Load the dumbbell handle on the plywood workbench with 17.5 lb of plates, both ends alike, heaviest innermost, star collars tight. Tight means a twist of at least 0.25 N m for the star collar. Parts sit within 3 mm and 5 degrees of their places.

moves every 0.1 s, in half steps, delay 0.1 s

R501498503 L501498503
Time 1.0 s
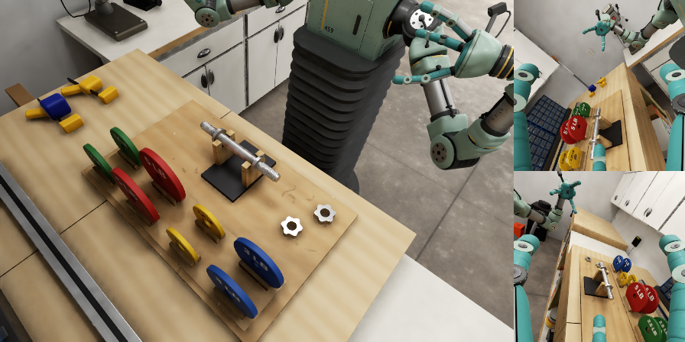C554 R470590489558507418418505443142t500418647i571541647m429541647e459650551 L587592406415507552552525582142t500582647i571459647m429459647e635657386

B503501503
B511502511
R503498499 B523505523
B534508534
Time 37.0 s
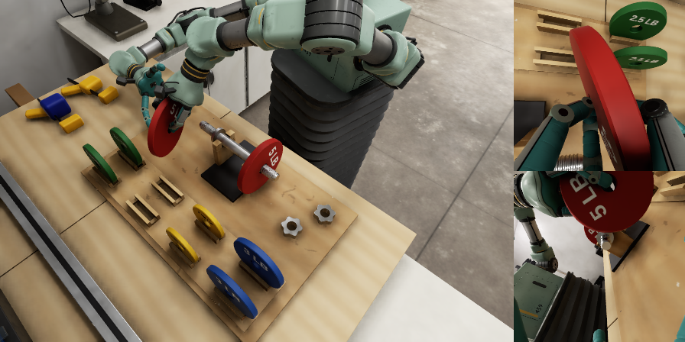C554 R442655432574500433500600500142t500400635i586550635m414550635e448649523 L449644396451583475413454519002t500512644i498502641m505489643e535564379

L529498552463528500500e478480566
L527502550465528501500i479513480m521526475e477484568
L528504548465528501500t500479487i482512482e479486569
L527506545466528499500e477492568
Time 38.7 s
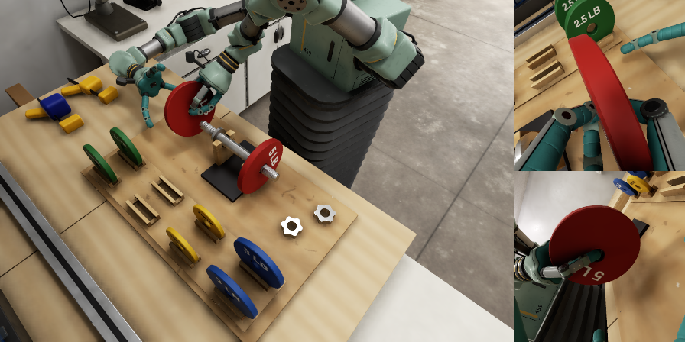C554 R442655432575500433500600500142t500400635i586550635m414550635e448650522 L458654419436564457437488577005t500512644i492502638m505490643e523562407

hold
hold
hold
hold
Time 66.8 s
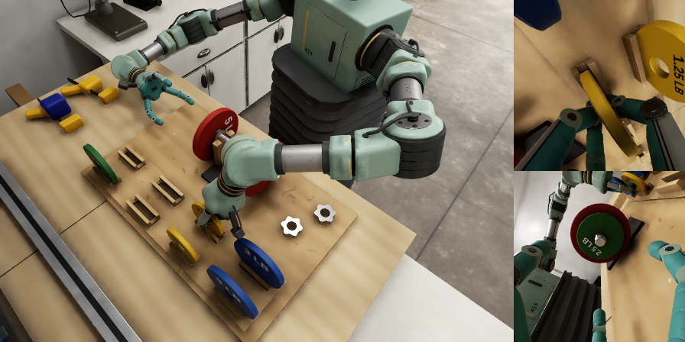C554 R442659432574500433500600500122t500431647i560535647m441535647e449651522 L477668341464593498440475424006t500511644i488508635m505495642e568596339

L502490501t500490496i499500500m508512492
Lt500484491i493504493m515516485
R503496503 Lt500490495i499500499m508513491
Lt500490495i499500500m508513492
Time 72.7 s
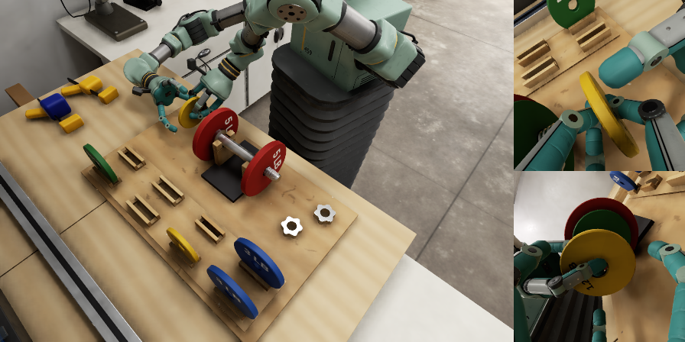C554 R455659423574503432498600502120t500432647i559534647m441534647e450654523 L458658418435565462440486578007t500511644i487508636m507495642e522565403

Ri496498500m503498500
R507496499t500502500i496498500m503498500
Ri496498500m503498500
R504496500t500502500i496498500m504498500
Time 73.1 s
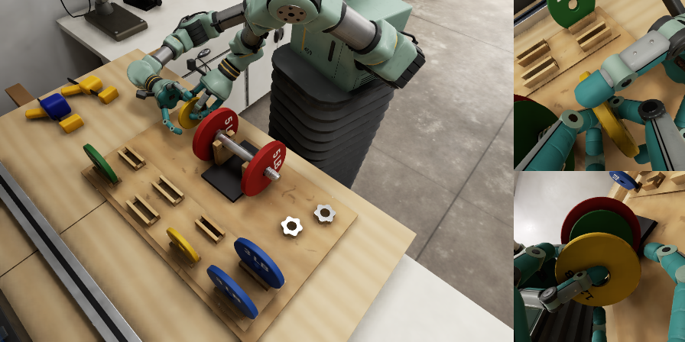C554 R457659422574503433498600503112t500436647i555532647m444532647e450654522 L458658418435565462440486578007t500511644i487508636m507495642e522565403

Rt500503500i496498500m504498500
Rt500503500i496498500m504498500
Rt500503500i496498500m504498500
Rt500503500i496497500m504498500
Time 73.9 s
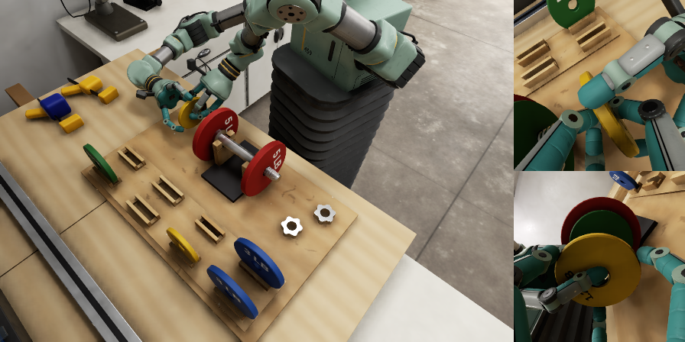C554 R457659422574503433498600503097t500441647i548528647m452528647e450654522 L458658418435565462440486578007t500511644i487508636m507495642e522565403

Rt500521498i473484495m526485495 Lt500502500i502499500m498500500
Rt500532495i460477489m538477489 L504500500t500503500i503498501m497499500
Ri461477489m538477489 Lt500504500i504497501m497500499
Lt500514501i524486507m483494501
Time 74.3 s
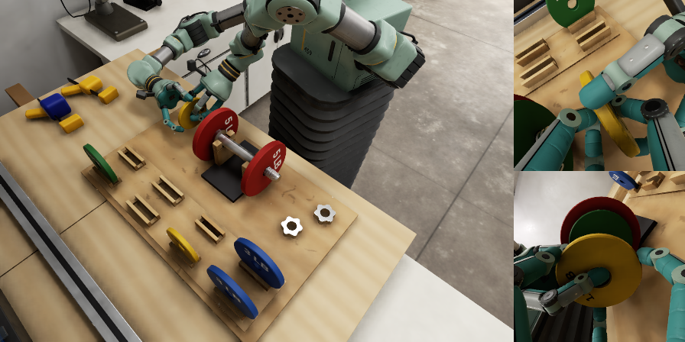C554 R457659422574503432498600503093t500445647i547528646m454528646e450654522 L458659418435565462440486578008t500513644i488507636m504492643e521566403

L504496500t500526502i534480509m475489503
Lt500526502i528483509m476490503
Lt500511501i525486507m482497502
L506496500t500498500i513493503m490501501
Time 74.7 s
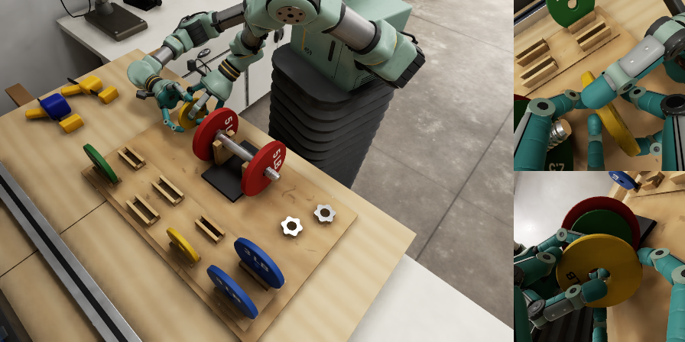C554 R457659422574503432498600503093t500445646i547528646m454528646e450654522 L458658418435565462440486578040t500538646i517490644m481483646e522566403

L520478515t500492500m494502500
L537454532
L552428547
R507494499 L563414553
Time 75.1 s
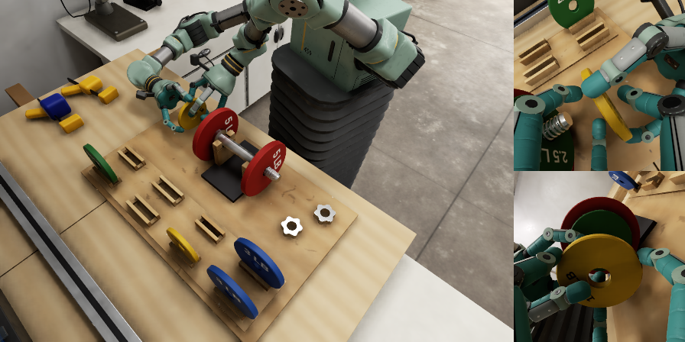C554 R457659421574503433498600503093t500445646i547528646m454528646e450654522 L461654421435565462440485578046t500532646i527484646m474484646e523563404

R514494486498500499500 L567402542
R523496470496500499500 L568398525502502501500e578428499
R528496457497498497500 L559404509
R529496455497498497500 L549420500504502501500
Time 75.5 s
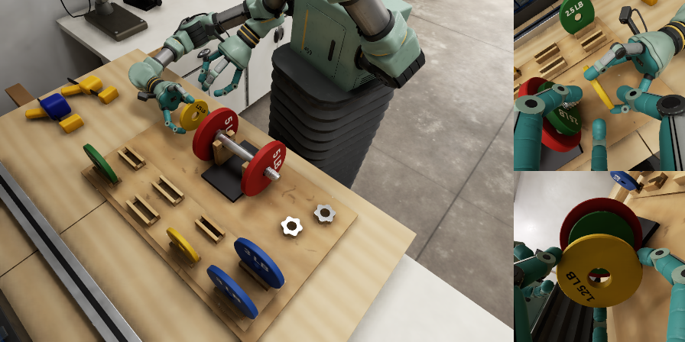C554 R459659418574502433499600501093t500445646i547528646m454528646e450656519 L474635428434565463440485579046t500531646i527484646m473484646e538547407

R522496468 L532448500
hold
Rm539477489
hold
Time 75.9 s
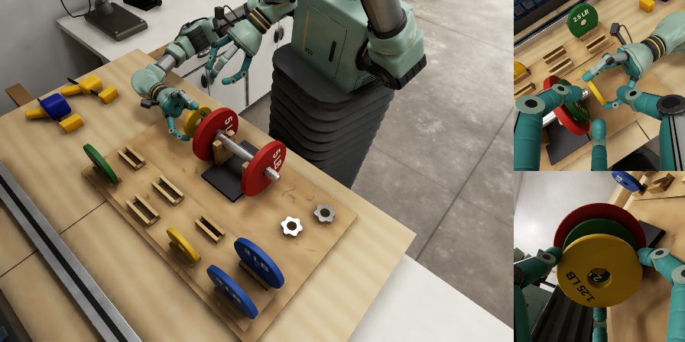C554 R462659413574500433500600500093t500445646i547528646m454528646e451657516 L477629428434565464441484579046t500531646i527484646m473484646e544544405

hold
hold
hold
R506494496 L506498496
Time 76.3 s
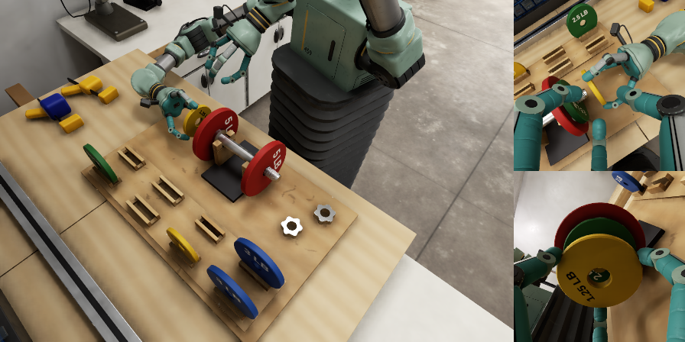C554 R461659414574500433500600500093t500446646i547528646m454528646e451657516 L477629428434565463441484579046t500531646i527484646m473484646e544544405

R506492496 L506498496
hold
hold
hold
R510494497
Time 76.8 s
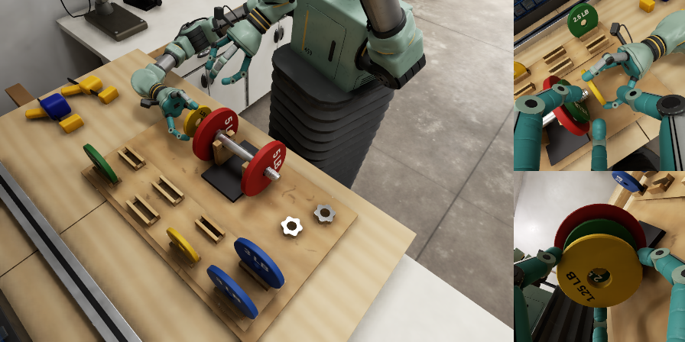C554 R462659414574500433500600500093t500446646i547528646m454528646e451657516 L477629428434565463441484579046t500531646i527484646m473484646e544544405

R513496494
R516496491t500528496i461477489m539477489
R515496489
R515496489
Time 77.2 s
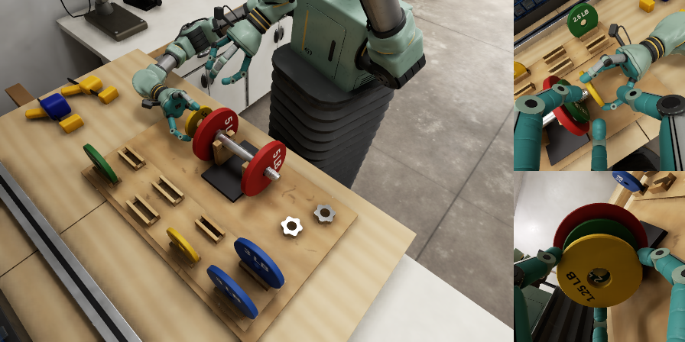C554 R463659412574500433500600500093t500446646i547529646m454529646e451657515 L477629428434565463441484579046t500531646i527484646m473484646e544544405

R514496491
R514496491
R514494493
R511494494
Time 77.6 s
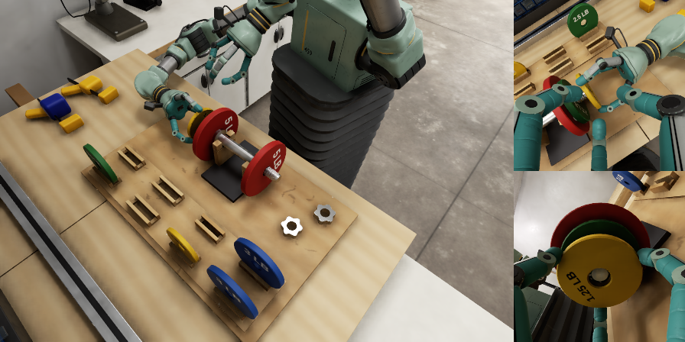C554 R465659411574500433500600500093t500446647i547529646m454529646e451658514 L477629428434565463441484579046t500531646i527484646m473484646e544544405

hold
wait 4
R502496501
R501496503
hold
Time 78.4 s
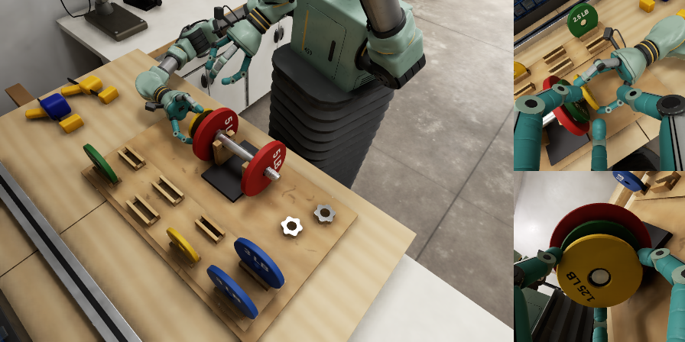C554 R465659410574500433500600500093t500446647i547529646m454529646e451658514 L477629428434565463441484579046t500531646i527484646m473484646e544544405

hold
Rm539478489
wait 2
R518494488 L506490485512508503500t500509500i508496500m492496500
R529494477499498502500 L506482470525516503500t500517500i515491500m485491500
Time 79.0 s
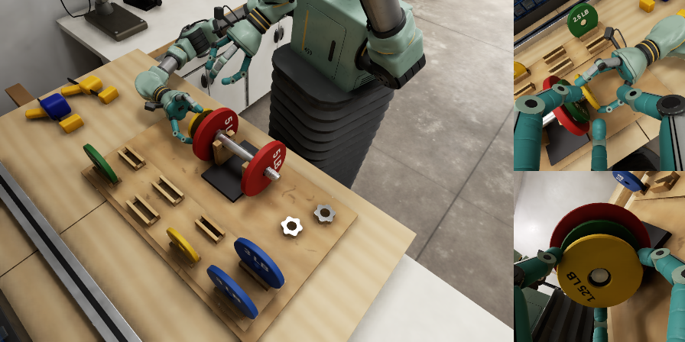C554 R465659411574500433500600500093t500446647i547529646m454529646e451658514 L477629428434565463441484579046t500531646i527484646m473484646e544544405

R536494469 L507474451540526503500t500524500i522488500m478488500
R533496472 L505472439547530502500t500526500i524486500m476486500
R522494483 L505470435551534501500t500527500i525486500m475486500
L504472437553534502500t500523500i522487500m478487500
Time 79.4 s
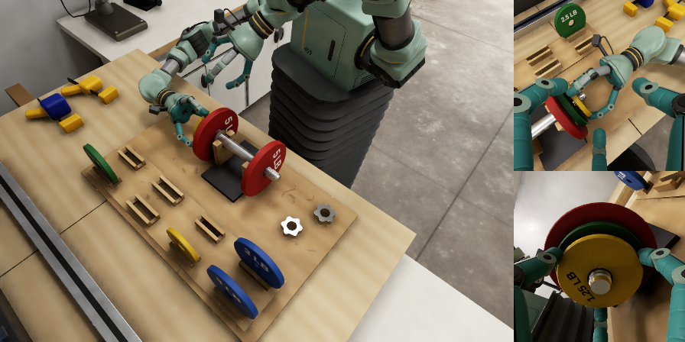C554 R470659406575501434499600500093t500446647i547529646m454529646e452659511 L477626421429570490453464581100t500559647i550471647m450471647e557552372

L503472439553534502500
Rt500521498i470482494m530483494 L505476435553534502500
R507496499t500507500i489494500m510494500 L503478432552534504500t500503500
R504498500t500499500i501500500m499500500 L500482431552532506500
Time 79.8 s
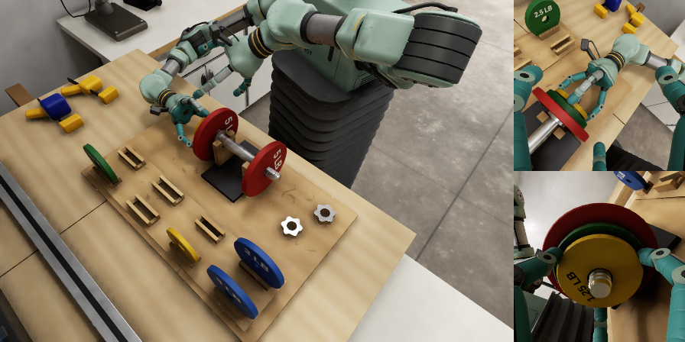C554 R470659406575501434499600500093t500446647i547529646m454529646e452659511 L477622412430568522468442575141t500578647i568461647m432461647e570567353

R504498501501500498500t500498500i501501500m498501500 L499486428550532505500e534658421
Rt500496500i502501500m498501500 L500492425551534503500
Rt500495500i503501500m497501500 L501496423552536504500
Rt500492500i507502500m492502500 L501498423554536505500
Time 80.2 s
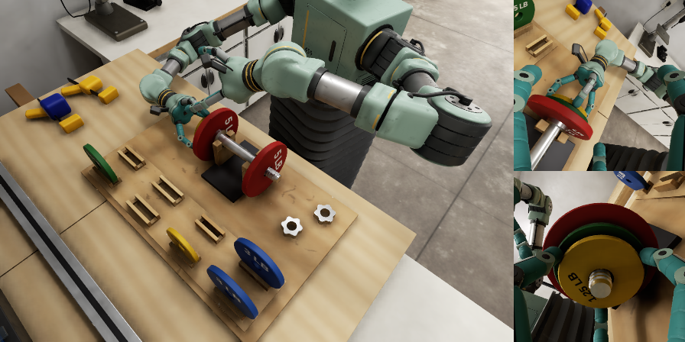C554 R470659406575501434499600501099t500444647i549532646m452532646e452658511 L477619400436554554482421558142t500579647i569460647m432460647e578592338

R497500507i508501500m491501500 L500498429554536505500
R490500515t500503500i498496500m500496500 L500498435554536505500
R483500521t500516500i490492500m510493500 L499498450552536506500
R483498521t500515500i489493500 L498498462552534506500
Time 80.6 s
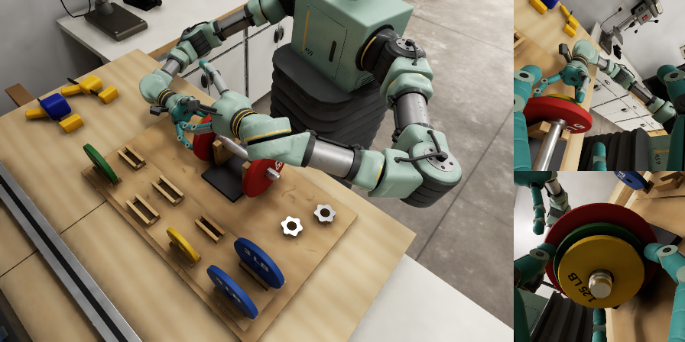C554 R469659407575501434499600501107t500440647i553531646m446531646e452658512 L478619385452527583495404528142t500579647i569460647m432460647e574616335

R488498514i489494500m511494500 L499496476543530505500
Rt500498500 L500496485536524502500
R500498504t500499500i492496500m507496500 L500496494521514502500
Rt500492500i499499500m501499500 L502496501511506500500
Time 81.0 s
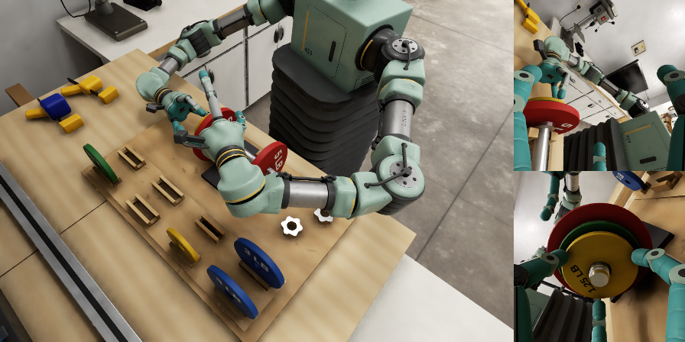C554 R466659409575501434500600501082t500451647i542524646m457525646e451658513 L477618381466505594500400505142t500579647i569460647m432460647e567623337

Rt500503499i499500500m502499500
Rt500505500
R507496499t500505500 L503498503
R511498494t500502500i497498500m503498500
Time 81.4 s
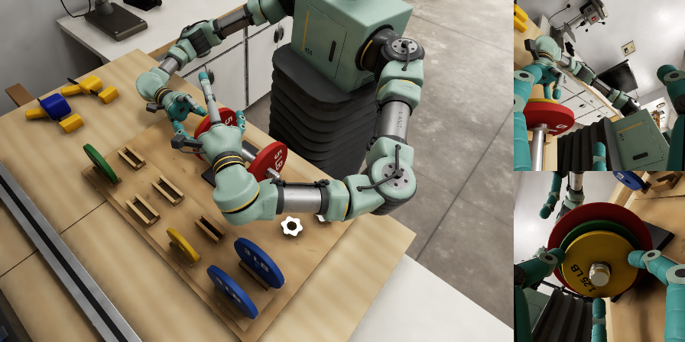C554 R467659409575501434499600501079t500450646i540523646m460523646e451658513 L477617381468500595500400500142t500579647i569460647m432460647e566625338

R515498489t500512498i484491497m516491497
R518498488t500502500i501500500m500501500
R514496491
Ri510505502m490506502
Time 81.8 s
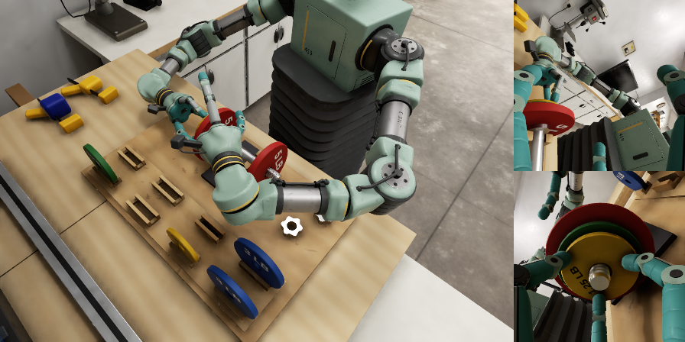C554 R468659408575501434500600501062t500455646i531518645m468518645e452658512 L477618381468500595500400500142t500579647i569460647m432460647e565625338

Ri509505502m490506502
Rt500499500i508504501m491505501
R513498494i507504501m492504501
hold
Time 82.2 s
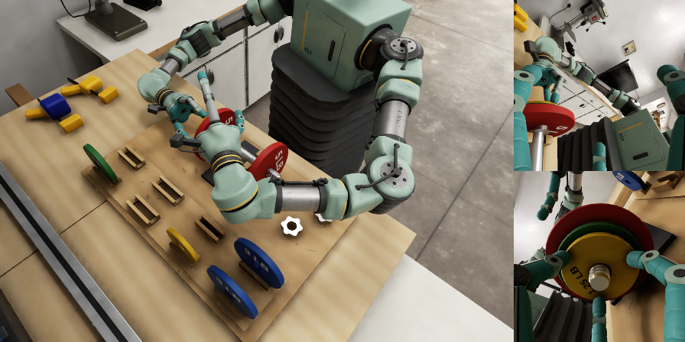C554 R468659408575501433499600501074t500454647i539522646m461523646e452658512 L477618381468500595499400500142t500579647i569460647m432460647e565625338

Rm495503501
Ri504503501
hold
Rm497502501 L504498500
Ri502502501 L506498502
hold
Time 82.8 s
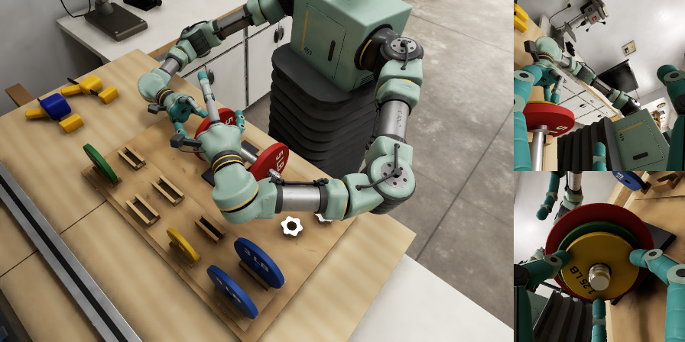C554 R468659408575501433499600501079t500454647i542524647m458524647e452658512 L477618381468500595499400500142t500579647i569460647m432460647e566625338

Rm498501501
Ri501502501m499501501
hold
Rm500501501
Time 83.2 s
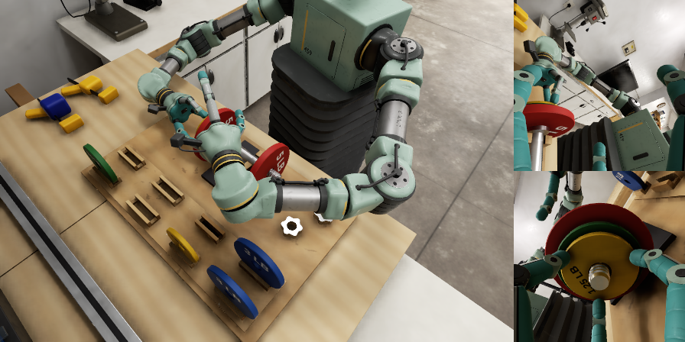C554 R468659408575501433499600501079t500454647i542524647m458524647e452658512 L477618381468500595499400500142t500579647i569460647m432460647e566625337

Ri500501500
R510498496t500503500i498500500m502499500
R490496513503504499500t500512500i490495500m510495500
R466494536507508499500i489494500m511494500
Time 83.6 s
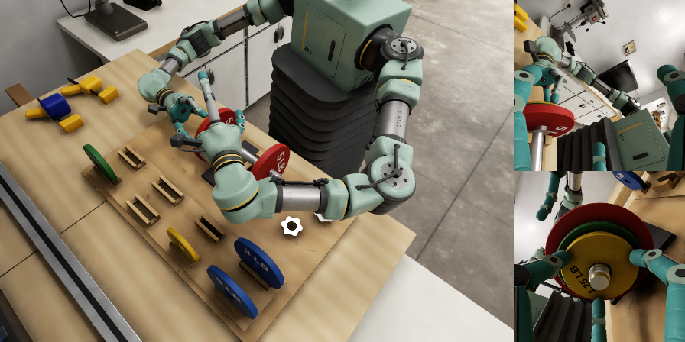C554 R468659408575501433499600501077t500455647i542524647m458523647e452658512 L477618381468500595499400500142t500579647i569460647m432460647e566625337

R439488560519522497500t500498500i490494500m511494500
R425482573530536495500t500503500i496498499m504498499
R422478576537546493500t500513497i487492496m513492496e491444615
R427476574540550492500t500505500i496497500m504498500
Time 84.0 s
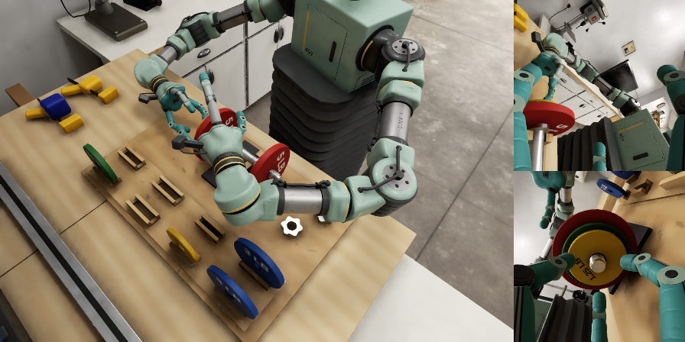C554 R457658417564509424502599514057t500462647i531518647m469518647e450655523 L478618380468500595500400500142t500579647i569460647m432460647e566625337

R429476569542550493500t500504500
R430476567542550493500t500507498i490494497m510494497
R426474565542550493500t500501500i501501500m499501500
R423476568542550493500
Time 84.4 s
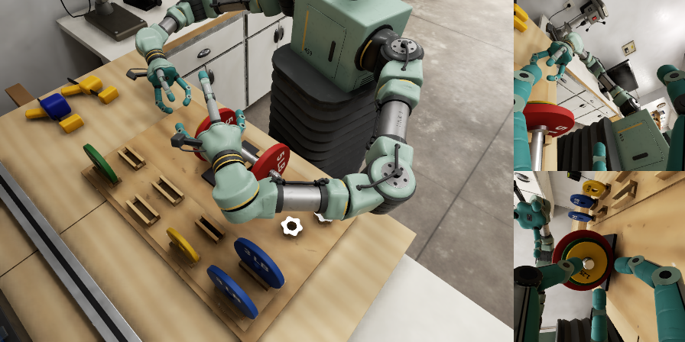C554 R442654430536530412516591538034t500473645i521512645m479512645e450639546 L477618381468500595500400500142t500579647i569460647m432460647e566625338

R419474573542550491500
R415472578542550491500t500498501i503502501
R409470582542548491500
R404470584543548494500
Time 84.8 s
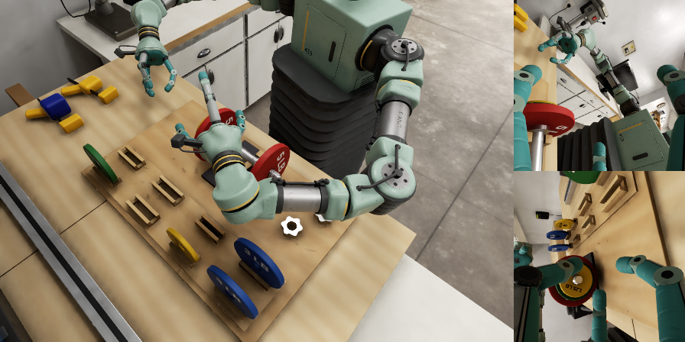C554 R428651441515549414532580551045t500469646i527515646m474516646e452628554 L477618381468500595500400500142t500579647i569460647m432460647e566625338

R399470585543550494500
R402470583543550494500
R406470579542550491500e491440479
R413472573542550491500e489440470
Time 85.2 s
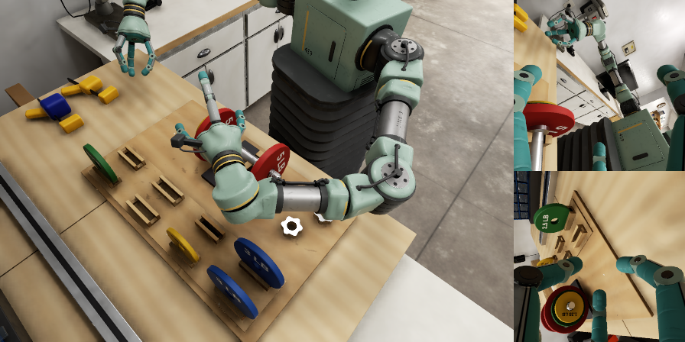C554 R409647457493569428551564557046t500469647i527516646m473516646e453617557 L477618381468500595500400500142t500579647i569460647m432460647e565625338

R419474567543550494500
R425478563543550494500
R429478558543550494500
R431480554543550494500
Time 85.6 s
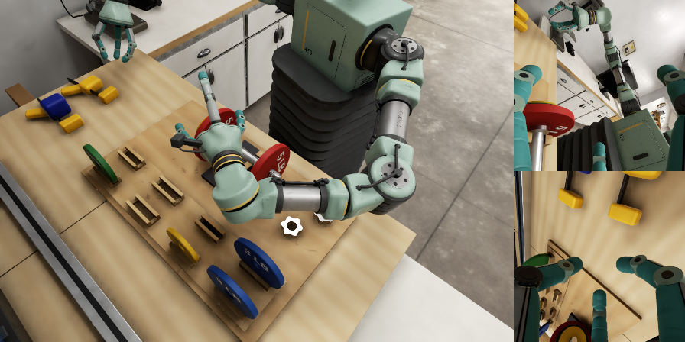C554 R393644469479586453571547553046t500469647i527516646m473516646e451607552 L477618381468500595500400500142t500579647i569460647m432460647e565625338

R433480553543548494500
R434480551543548494500
R444482544537542493500
R456484534530534495500
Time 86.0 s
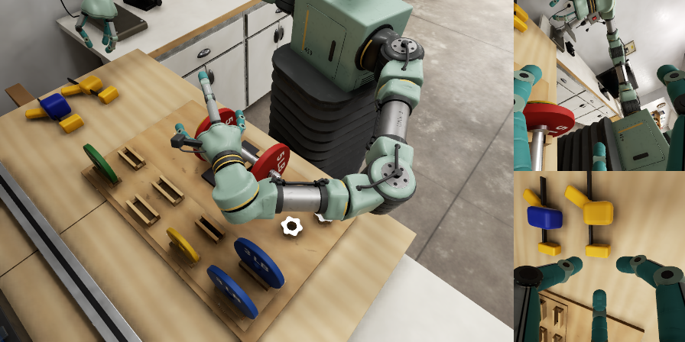C554 R380641480473595484587531539046t500469647i527516646m473516646e448597540 L477618381468500595499400500142t500579647i569460647m432460647e566625338

R477490521520520497500 L504498501
R491494512
hold
R504498501
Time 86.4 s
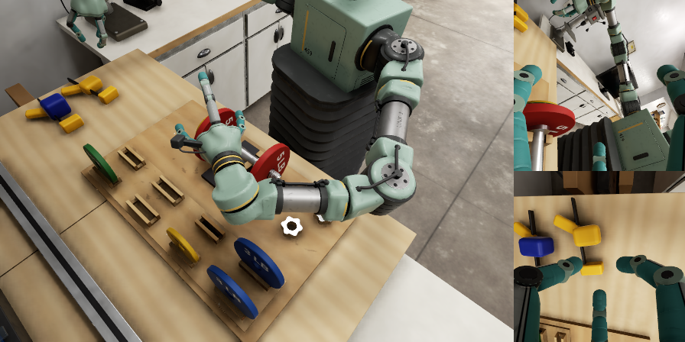C554 R375639484474596498591526531046t500469647i527516646m473516646e447593529 L477618381468500595500400500142t500579647i569460647m432460647e566625337

hold
hold
hold
R503500499 L502498501
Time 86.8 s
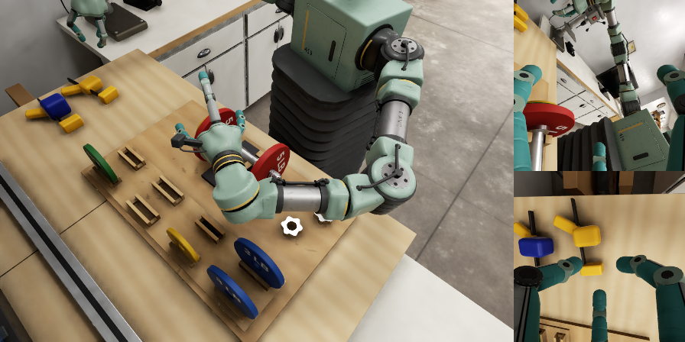C554 R375639484473596498591526531046t500469647i527516646m473516646e447593529 L477618381468500595500400500142t500579647i569460647m432460647e566625338

L501498503
hold
hold
hold
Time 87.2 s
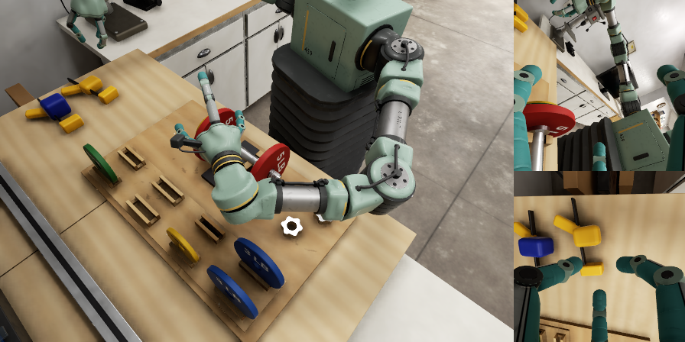C554 R375640484474596498591526532046t500469647i527516646m473516646e447593529 L477618381468500595500400500142t500579647i569460647m432460647e565625338

hold
R504498500 B500501507
B500502519
B500503535
B499505550
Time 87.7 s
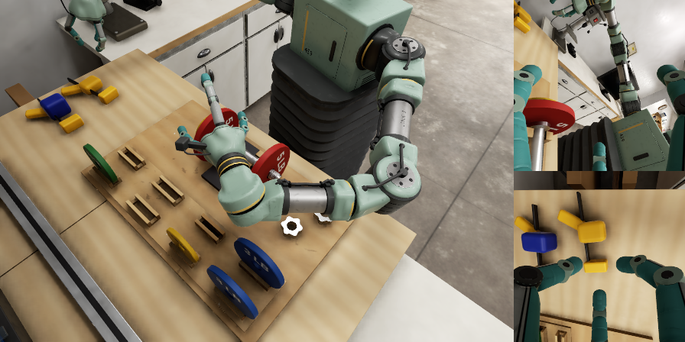C554 R375640478474596497590526534046t500469647i527516646m473516646e446593526 L480618378465500594499400500142t500579647i569460647m432460647e568625337

L506498496 B499506562
B499507571
B499507577
B499508579
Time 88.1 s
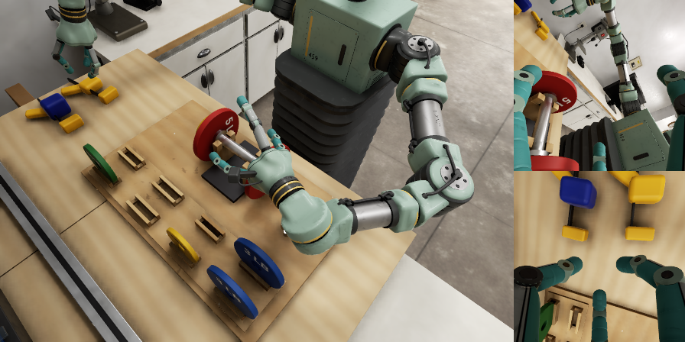C554 R380640440475596492583526550046t500469647i527516646m473516646e441593503 L500618361449500586500400500142t500579647i569460647m432460647e592625337

B499508578
B500507573
B499506565
B499505554
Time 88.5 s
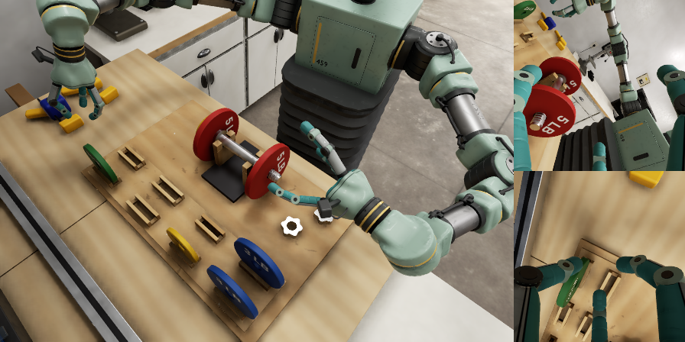C554 R394640398477596487570526566046t500469647i527516646m473516646e440593472 L528618346432500574500400500142t500579647i569460647m432460647e623625342

B499505540
B500503525
hold
hold
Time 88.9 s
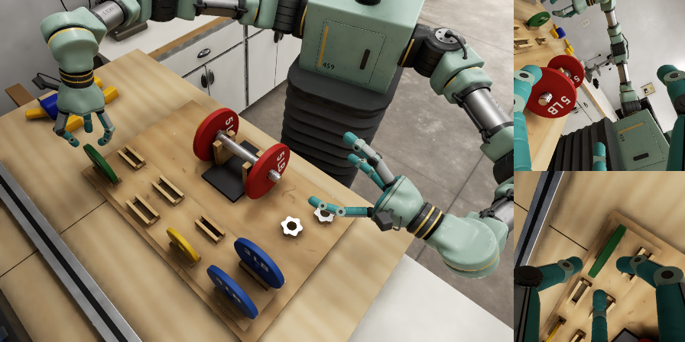C554 R404639379478596485563526573046t500469647i527516646m473516646e443593454 L543618341425500566500400500142t500579647i569460647m432460647e641625348

R496500505
hold
hold
hold
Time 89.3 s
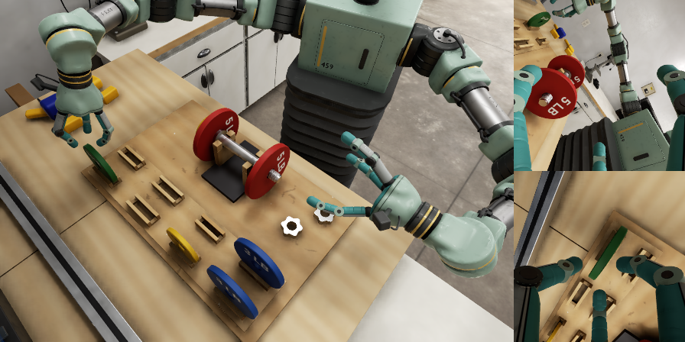C554 R403640380478596485563526573046t500469647i527516646m473516646e443593454 L542618342425500566499400500142t500579647i569460647m432460647e641625348

R506520502 L506532502
R505546504 L504570501
R501574507 L504610501
R500582506 L502624501
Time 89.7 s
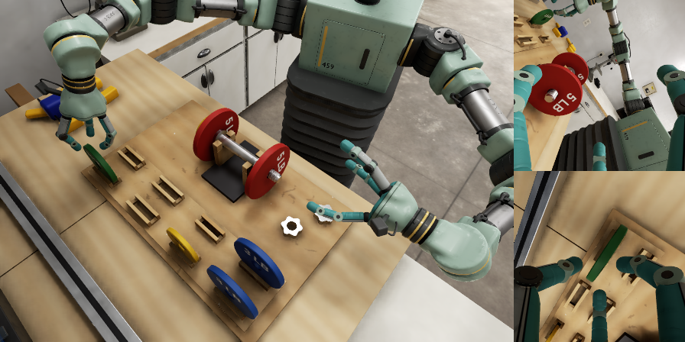C554 R403645380478596485563526573046t500469647i527516646m473516646e442595455 L542625342425500566500400500142t500579647i569460647m432460647e641628348

R498582506 L502632501
R500576506t500504500i497498500m503498500 L504632501e475560507
R502562505t500505500i496498500 L503618503e473552509
R502548505t500505500i496498500m503498500 L505596504e472542506
